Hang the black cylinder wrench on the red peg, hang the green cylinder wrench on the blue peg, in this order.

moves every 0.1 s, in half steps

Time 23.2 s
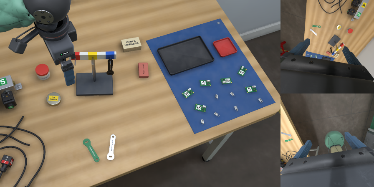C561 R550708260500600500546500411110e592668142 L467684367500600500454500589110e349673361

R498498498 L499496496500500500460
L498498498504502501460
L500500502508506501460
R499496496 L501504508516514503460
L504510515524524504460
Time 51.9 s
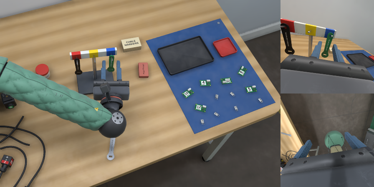C561 R550708260500600500546500411110e592668142 L497744410495500600600500505035e385691371

hold
L498496498
hold
hold
hold
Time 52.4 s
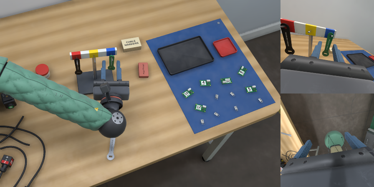C561 R550708260500600500546500411110e592668142 L497744410495500600600500505035e385691371

hold
hold
hold
L500496490
L501496480
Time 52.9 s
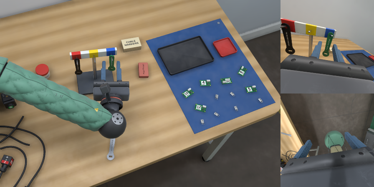C561 R550708260500600500546500411110e592668142 L497744409495500600600500505035e385691371

L506494464
L509492449
L513488435
L514484431e542504503
L509486447
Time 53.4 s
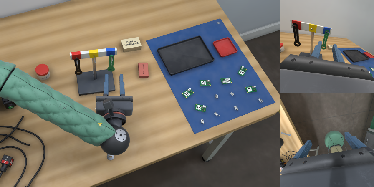C561 R550708260500600500546500411110e592668142 L500742395496500600600500504035e390692371

L503490470
L501492482
L501492484
L503492484
L503492482
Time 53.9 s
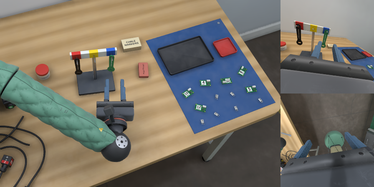C561 R550708260500600500546500411110e592668143 L501741390495501600600500505035e392692371

L503492482
L505492481e512528498
L505494481e501550496
L501494484e493562493
L498492486e489566490
